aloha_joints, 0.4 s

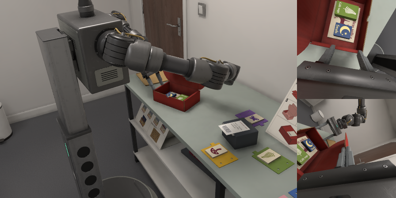R joints 66 26 -87 61 -27 70 -35, 560 -47 222, -32 95 0, 18 6 98, 2. L joints 78 42 -113 119 -34 -21 81, 431 135 81, 16 -48 -86, -95 -31 0, 66. Torso joints 806. Base. Camera -273 -1158 809, 39 78 -48, 87 -48 -8
[1.365, 0.724, -1.975, 2.085, -0.588, -0.367, 1.411, 0.60, 1.155, 0.447, -1.525, 1.070, -0.468, 1.214, -0.616, 0.02, 0.806, 0.000, 0.000, 0.000]

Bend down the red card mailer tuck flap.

[1.360, 0.718, -1.979, 2.076, -0.591, -0.368, 1.411, 0.60, 1.158, 0.444, -1.530, 1.068, -0.465, 1.212, -0.621, 0.55, 0.805, 0.000, 0.000, 0.000]
